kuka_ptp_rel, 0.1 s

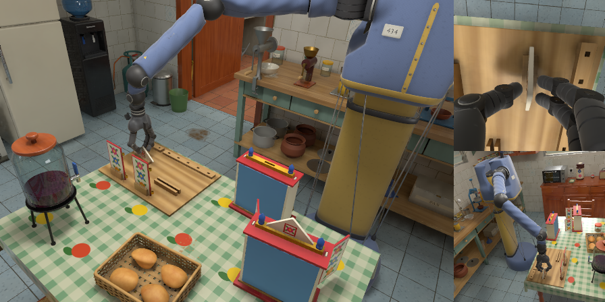R joints 80 70 -122 60 -53 15 -88, 610 -908 77, -2 0 -100, -99 10 2, 21, tips 0 -22 176, 15 21 178, -15 21 178. Torso joints 896. Base. Camera 1488 9 880, -74 -40 -55, -50 86 6

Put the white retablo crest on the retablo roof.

PTP_REL {A1 -0.26, A2 -0.17, A3 0.01, A4 -0.28, A5 0.20, A6 0.15, A7 0.01}
GRIP(16.7)
SET_thumb({thumb_x 0.0, thumb_y 0.9, thumb_z -0.1})
SET_index({index_x 0.0, index_y -1.3, index_z -0.1})
